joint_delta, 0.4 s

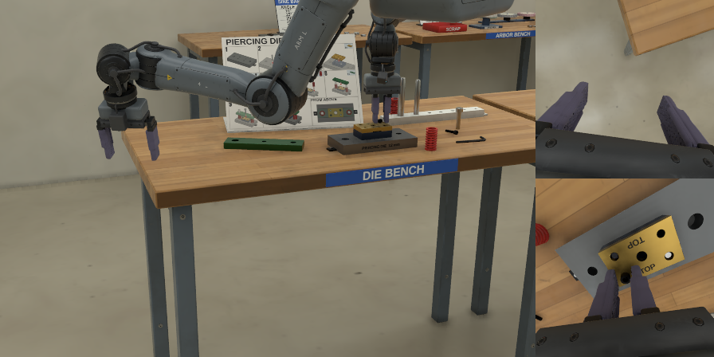R joints 41 69 -68 100 -68 -20 162, 373 -420 74, 0 0 -100, 75 66 0, 20. L joints 25 -2 14 79 36 -102 72, 559 317 116, 11 -22 -97, -88 -48 1, 94. Torso joints 610. Base. Camera -628 1274 566, 61 -73 -32, -77 -64 -1

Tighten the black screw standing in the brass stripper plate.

R543506444505518510107500 L500500499501500499500500 B500500500
